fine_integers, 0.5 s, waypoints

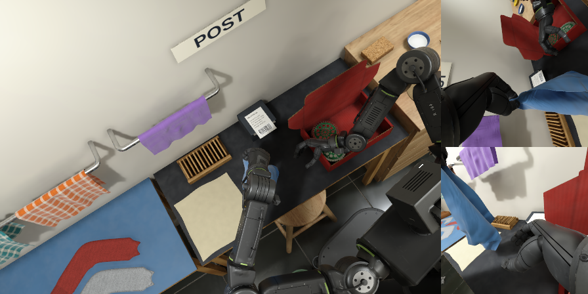R 439 23 156, 0 82 -57, 100 0 0, 38, tips 13 14 105, 17 65 106, 4 64 105, -11 65 102, -23 67 91. L 503 176 347, 54 19 -82, -33 95 1, 0, tips 11 -39 102, 15 -46 106, 3 -43 104, -10 -39 103, -23 -41 92. Base. Camera 138 340 1502, 38 -10 -92, -67 -72 -19
43914,2268,15634,-16419,-16474,-8568,3790,1301,1396,10483,1746,6481,10552,365,6411,10535,-1056,6505,10201,-2287,6661,9149,50280,17565,34703,-4182,25048,1411,0,1087,-3926,10209,1501,-4596,10578,292,-4341,10395,-1050,-3922,10256,-2330,-4115,9208,0,0,0

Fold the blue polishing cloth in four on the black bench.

45138,3115,15860,-15763,-16545,-8538,3822,1294,1442,10482,1749,6477,10550,362,6489,10540,-1059,6515,10209,-2283,6647,9150,49056,18416,34561,-2016,25206,693,0,1494,-5426,9485,1644,-3203,10017,386,-4018,10238,-1050,-3962,10256,-2323,-4111,9208,-1,1,0
